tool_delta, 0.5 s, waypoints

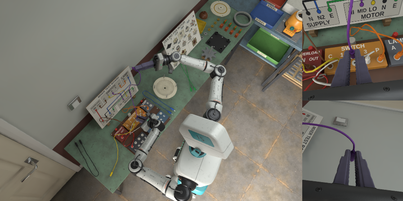R -27 1325 769, -94 0 -35, 0 -100 0, 11. L -16 1706 575, -54 72 44, 63 0 77, 11. Base. Camera 1825, 4 92 39, 100 -5 0

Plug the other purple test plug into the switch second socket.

R500500500500500500489 L473500528500500500489 B500500500
